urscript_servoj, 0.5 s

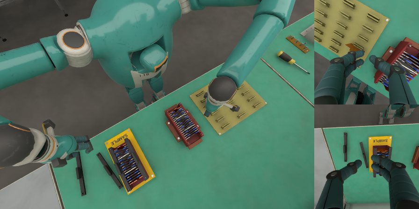R joints 80 104 -53 117 112 -98 -54, 342 -389 235, 0 0 -100, 0 100 0, 21, tips 0 -20 145, 12 18 147, -12 18 147. L joints 121 46 -109 102 -71 76 6, 437 128 122, 1 24 -97, 42 -88 -21, 12, tips 0 15 145, 12 -14 147, -12 -14 146. Torso joints 481. Base. Camera 501 -175 713, -32 17 -93, 53 85 -3
servoj([1.3895, 1.8119, -0.9209, 2.0341, 1.9555, -1.7025, -0.9354]) # right
rq_move(212) # right
set_thumb([0.000, -0.020, 0.145]) # right
set_index([0.012, 0.018, 0.147]) # right
set_middle([-0.012, 0.018, 0.147]) # right
servoj([2.1130, 0.7975, -1.9020, 1.7749, -1.2374, 1.3216, 0.0962]) # left
rq_move(232) # left
set_thumb([0.000, 0.015, 0.145]) # left
set_index([0.012, -0.014, 0.147]) # left
set_middle([-0.012, -0.014, 0.146]) # left
set_torso([0.481])
set_base([0.000, 0.000, 0.0000])

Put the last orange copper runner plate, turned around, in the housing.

servoj([1.3904, 1.8124, -0.9202, 2.0335, 1.9553, -1.7036, -0.9359]) # right
rq_move(211) # right
set_index([0.012, 0.019, 0.146]) # right
set_middle([-0.012, 0.019, 0.146]) # right
servoj([2.1397, 1.0677, -2.0248, 1.9491, -1.1672, 1.1094, 0.9008]) # left
set_thumb([0.000, 0.014, 0.145]) # left
set_middle([-0.012, -0.013, 0.146]) # left
